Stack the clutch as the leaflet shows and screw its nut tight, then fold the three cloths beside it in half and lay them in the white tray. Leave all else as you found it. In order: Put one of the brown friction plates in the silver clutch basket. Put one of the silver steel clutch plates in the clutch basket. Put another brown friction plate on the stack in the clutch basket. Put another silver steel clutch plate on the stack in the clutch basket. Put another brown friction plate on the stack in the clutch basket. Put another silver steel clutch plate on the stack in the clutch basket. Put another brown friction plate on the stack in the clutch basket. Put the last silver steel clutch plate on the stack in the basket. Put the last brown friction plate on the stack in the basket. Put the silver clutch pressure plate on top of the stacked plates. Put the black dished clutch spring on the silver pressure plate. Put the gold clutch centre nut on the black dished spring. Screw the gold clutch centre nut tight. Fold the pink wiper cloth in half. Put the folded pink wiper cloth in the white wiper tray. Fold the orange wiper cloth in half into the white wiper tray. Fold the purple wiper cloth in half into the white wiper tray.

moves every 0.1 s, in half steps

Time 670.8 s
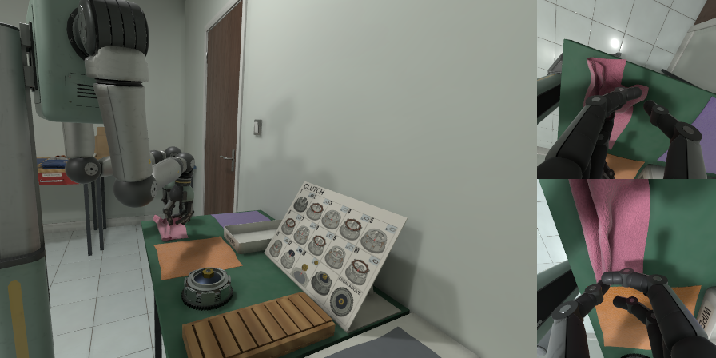C511 R414599503495600497589506546030t500466645i523480624m500513647r477485634e413546415 L394599544500600500573500568029t500534645i523511640m500487646r477475658e343548473

Li500501499
Ri500499498r500499498 Li500501499
Li500501499
Ri500499498r500499498 Li500501499
Rr500499498 Li500501499
Rr500499498 Li500501499
Ri500500498r500499498 Li500501499
Rr500499498
Rr500499498 Li500501499
Ri500499498r500499498
Rr500499498
Ri500499498r500499498 Li500501499
Rr500499498
Ri500503504r500504503
Ri500503504 Li500500499
hold
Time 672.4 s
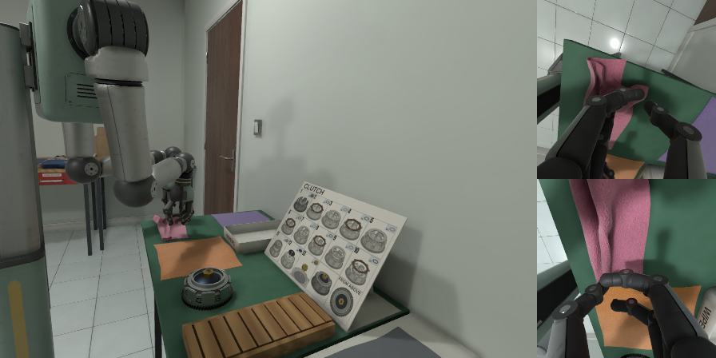C511 R414599503495600497589506546030t500466645i523480622m500513647r477484629e413546415 L394599544500600500573500568029t500534645i523514637m500487646r477475658e343548473

Ri500503504r500504503 Li500500499
Ri500503503r500504503 Li500501499
Ri500503503r500504503 Li500501498
Ri500503503r500504503
Ri500504503r500504503
